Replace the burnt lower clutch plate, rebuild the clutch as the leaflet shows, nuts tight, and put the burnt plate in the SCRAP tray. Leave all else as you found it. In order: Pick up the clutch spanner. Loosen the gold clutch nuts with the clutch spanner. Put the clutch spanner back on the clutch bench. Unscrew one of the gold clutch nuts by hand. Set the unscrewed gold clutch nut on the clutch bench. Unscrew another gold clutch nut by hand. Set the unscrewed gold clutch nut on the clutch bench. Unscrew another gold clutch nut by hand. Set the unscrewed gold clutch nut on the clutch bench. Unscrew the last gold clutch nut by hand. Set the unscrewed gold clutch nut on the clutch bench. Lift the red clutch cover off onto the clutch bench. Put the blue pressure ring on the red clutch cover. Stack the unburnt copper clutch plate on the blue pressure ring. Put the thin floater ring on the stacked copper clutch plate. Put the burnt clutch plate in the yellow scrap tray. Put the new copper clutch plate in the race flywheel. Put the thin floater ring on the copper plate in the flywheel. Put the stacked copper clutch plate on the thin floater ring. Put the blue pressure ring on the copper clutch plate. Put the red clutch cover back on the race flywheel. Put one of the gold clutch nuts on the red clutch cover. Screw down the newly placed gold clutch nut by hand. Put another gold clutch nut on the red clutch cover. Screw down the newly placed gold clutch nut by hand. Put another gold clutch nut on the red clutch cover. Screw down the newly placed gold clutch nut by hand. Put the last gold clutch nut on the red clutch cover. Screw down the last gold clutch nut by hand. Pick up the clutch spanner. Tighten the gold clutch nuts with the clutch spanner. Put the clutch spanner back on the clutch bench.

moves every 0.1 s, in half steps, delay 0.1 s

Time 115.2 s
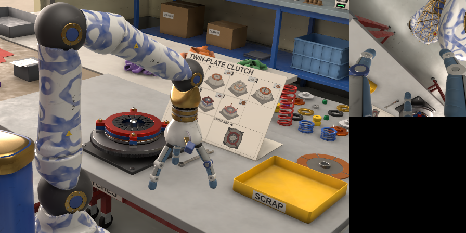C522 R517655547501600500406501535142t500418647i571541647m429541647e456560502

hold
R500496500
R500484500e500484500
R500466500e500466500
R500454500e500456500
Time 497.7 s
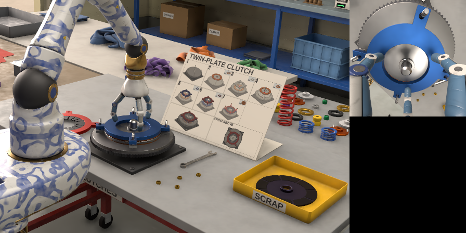C522 R478676680501600500599499484110t500436647i554532646m446532647e440556636

Rt500502499
Rt500501499
hold
Rt500501500i495497500m504497500
Rt500507500i490494500m509494500
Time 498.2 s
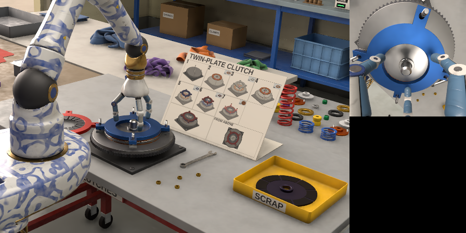C522 R478676680501600500599499484108t500439646i554531646m446532647e440556636

Rt500511500i490494500m510494500
Rt500510500i495497500m504498500
Ri497498500m504498500
Rt500501500i490494499m510494499
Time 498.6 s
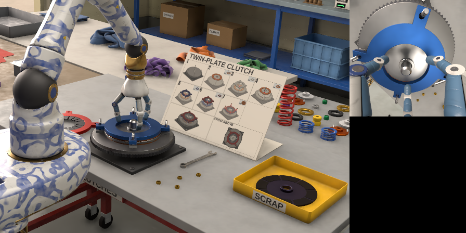C522 R478676680501600500599499484087t500448646i545526646m455526647e440556636

Rt500495500i498499500m502499500
Rt500500501
Rt500502500
hold
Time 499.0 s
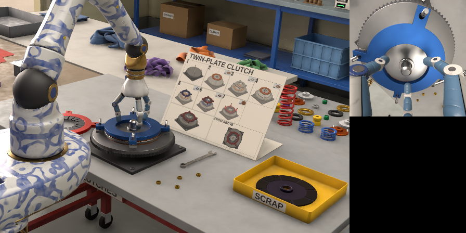C522 R478676680501600500599499484082t500447647i541523646m459524647e440556636

hold
hold
R499484498
R497466500t500498500i502501500m499501500
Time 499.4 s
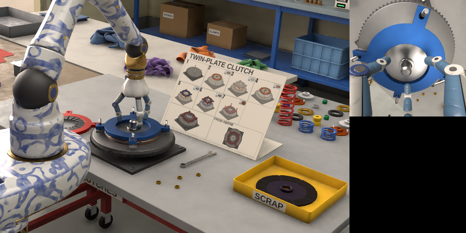C522 R478676680501600500599499484082t500451646i542524646m457525647e440556636

R487454509500498500500
R473454524500496500500
R449472542498492501500
R430492556498490501500
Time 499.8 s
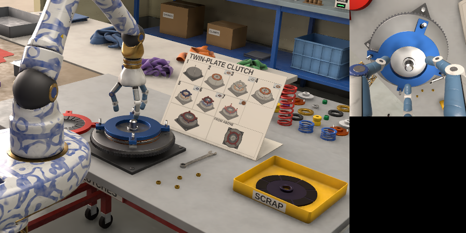C522 R474667683501600500599499486085t500449646i544525646m457525647e437553633

R421504564500488500500
R419506566501488502500
R422506563501488502500
R424510564501488502500
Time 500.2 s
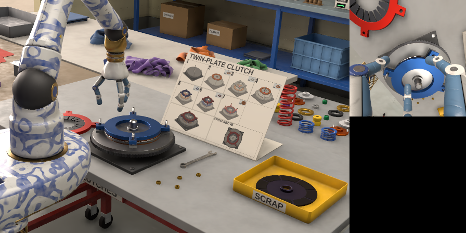C522 R458668697501600500600499494085t500449646i544525646m457525647e431555638

R422518563501488502500
R424526562501488502500
R425536560500488500500
R430544556500488500500
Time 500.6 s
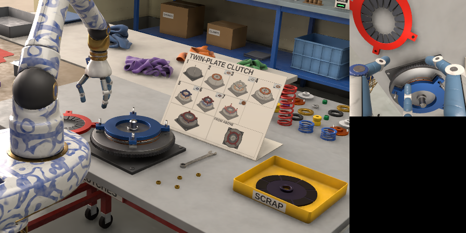C522 R441672710500600499600500503085t500449646i544525646m457525647e425561645

R436546551501490502500
R446542545503492500500
R460532533503494500500
R476520521
